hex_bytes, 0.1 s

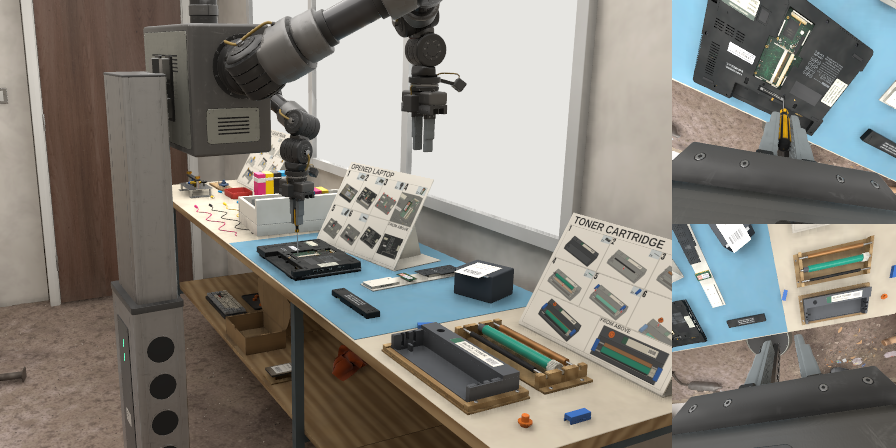R 194 216 1611, 0 100 0, 48 0 -88, 30. L -115 504 2092, 0 100 0, 66 0 -75, 14. Base. Camera 1457, 0 24 97, 100 0 0

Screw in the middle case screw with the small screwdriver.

800800800800800800BA67FD7E98007FA808AB9FFF800800800
